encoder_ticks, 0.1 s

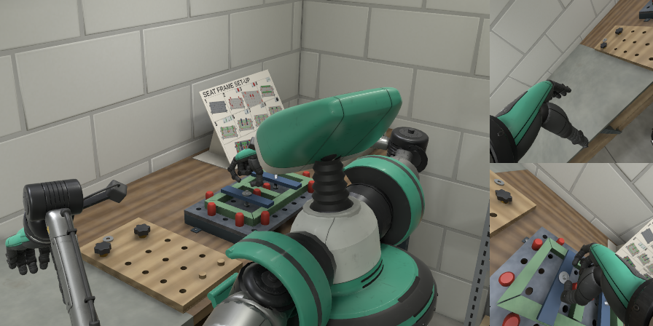R joints 111 85 -95 112 77 -63 32, 519 -362 113, -2 3 -100, 100 0 -2, 22, tips 17 21 108, 17 71 108, 6 44 66, -10 42 58, -22 41 53. L joints 122 104 -70 124 104 -89 10, 359 382 271, 0 0 -100, -97 24 0, 96, tips 15 12 123, 21 -106 124, 4 -106 125, -13 -107 122, -28 -104 102. Torso joints 205. Base. Camera -336 800 804, 55 -74 -40, -80 -60 1
3310,3013,965,3326,2923,1337,2408,22,17,21,108,17,71,108,6,44,66,-10,42,58,-22,41,53,3431,3229,1247,3457,3229,1030,2160,96,15,12,123,21,-106,124,4,-106,125,-13,-107,122,-28,-104,102,205,0,0,2048

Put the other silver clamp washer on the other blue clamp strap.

3350,2947,947,3301,2935,1316,2429,24,17,20,107,16,75,108,6,44,72,-10,41,63,-21,40,56,3447,3230,1223,3459,3223,1033,2159,96,15,12,123,21,-106,124,4,-106,125,-13,-107,122,-28,-104,102,208,0,0,2048
